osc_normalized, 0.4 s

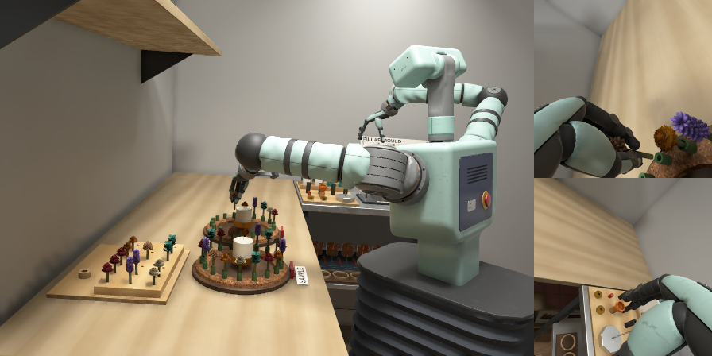R 457 -364 310, 0 0 -100, 100 0 0, 81, tips 13 -10 103, 18 89 104, 3 90 105. L 659 127 91, 12 15 -98, -96 28 -7, 1, tips 13 -32 105, 20 -46 105, 5 -45 105. Base. Camera -383 1085 454, 67 -71 -20, -72 -69 7

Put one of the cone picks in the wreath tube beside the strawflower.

[0.000, 0.000, 0.000, 0.000, 0.000, 0.000, -1.00, 0.000, 0.000, 0.000, 0.000, 0.000, 0.000, 0.000, 0.000, 0.000, 0.008, -0.001, -0.119, -0.001, 0.004, 0.001, 0.97, 0.000, 0.000, 0.000, 0.000, -0.007, 0.000, 0.000, -0.012, 0.002, 0.000, 0.000, 0.000]
